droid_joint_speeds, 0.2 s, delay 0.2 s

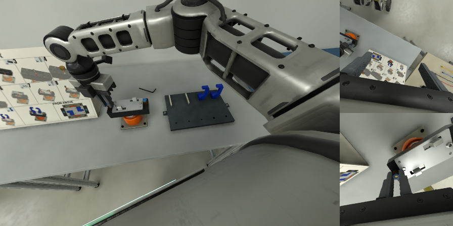R joints 96 -4 -101 68 100 -82 -77, 458 80 128, 0 0 -100, -55 -84 0, 13. L joints 2 142 16 78 141 -111 5, 325 393 494, 0 0 -100, 0 100 0, 110. Torso joints 455. Base. Head -23 54. Camera 107 -28 458, 54 -23 -81, -39 -92 0

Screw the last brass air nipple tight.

[0.00, 0.01, 0.00, 0.01, 0.00, 0.01, 2.18, 1.00, 0.00, 0.00, 0.00, 0.00, 0.00, 0.00, 0.00, 0.00, 0.000, 0.000, 0.000, 0.00, 0.00, 0.00]
